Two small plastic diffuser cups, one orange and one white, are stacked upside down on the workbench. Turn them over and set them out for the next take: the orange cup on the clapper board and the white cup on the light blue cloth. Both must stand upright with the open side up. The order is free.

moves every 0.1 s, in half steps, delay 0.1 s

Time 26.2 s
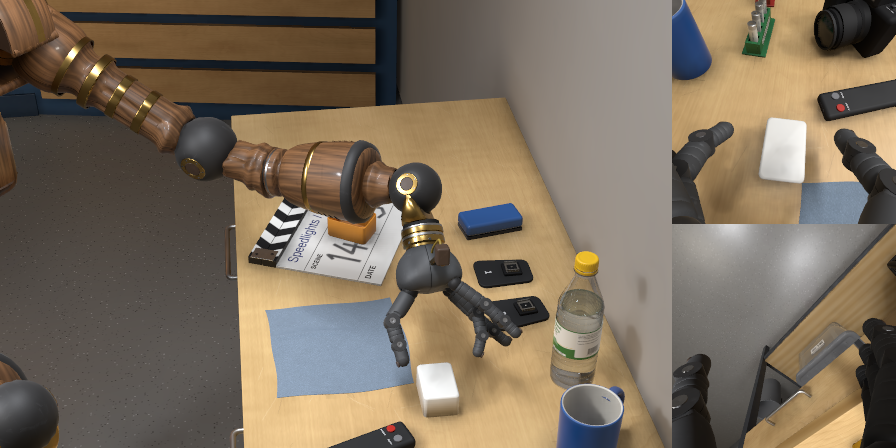C535 R417755450500600500564500577126t500425645i523574647m500574647r477574647e355725502 L531757540511564424401500485088t500554645i523398629m500448646r477402633e446723620

L500554502500508500500t500488500m500513500
L500558502m500513500
L502546500500504500500t500491500m500513500
L500534502m500512500
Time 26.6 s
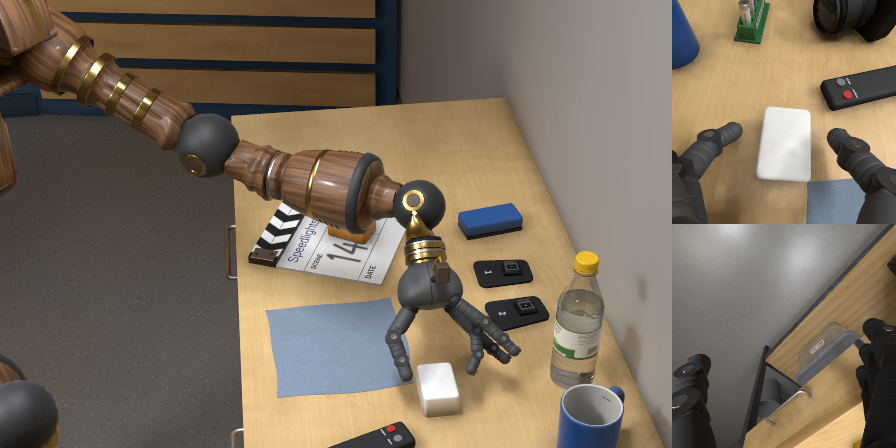C535 R417755450500600500564500577126t500425645i523574647m500574647r477574647e355725502 L531768540508564424401500489067t500545645i523398629m500460646r477402633e448718617

L498520500t500495500m500512500
Lt500492500m500510500
Lt500489500m500504500
L502500502t500488500m500503500
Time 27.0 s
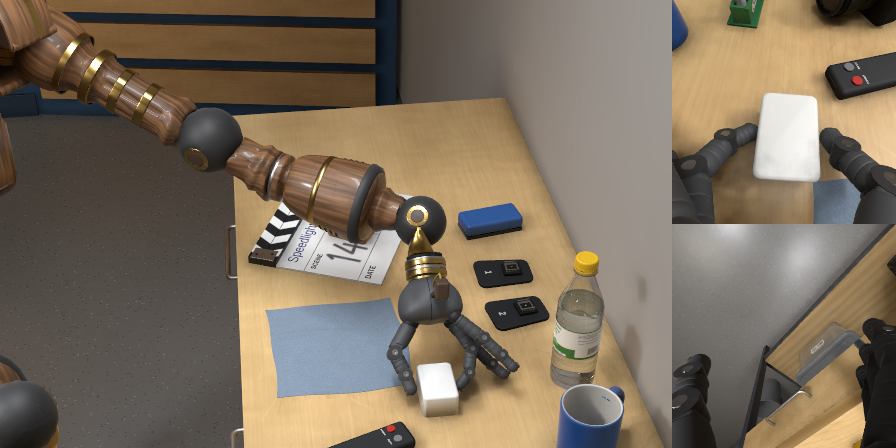C535 R417755450500600500564500577126t500425645i523574647m500574647r477574647e355725502 L531772540508564424400500490048t500538645i523398629m500472646r477402633e448716616

L500500502t500499500m500503500
Lt500499499i500503503m500511498r500498498
Lt500498499i500506505m500515496r500502502
Lt500496499i500506505m500512497r500504503
